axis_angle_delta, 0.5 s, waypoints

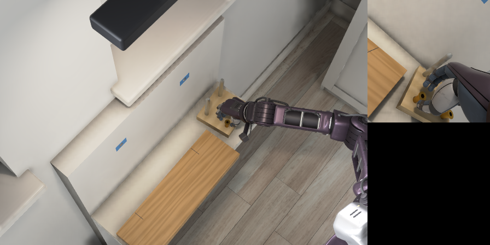R 546 -270 62, 6 0 -100, 100 1 6, 26, tips 13 20 105, 20 58 105, 5 58 105, -8 33 55, -18 33 50. Base. Camera 189 351 1569, 27 -32 -91, -76 -65 0

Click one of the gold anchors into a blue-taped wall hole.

position: 0.0 0.0 -1.4; rotation: 0.02 1.00 0.01 3.6; gripper: 2.5; thumb: 0.0 0.0 0.0; index: 0.0 0.0 0.0; middle: 0.0 0.0 0.0; ring: 0.0 0.0 0.0; little: 0.0 0.0 0.0
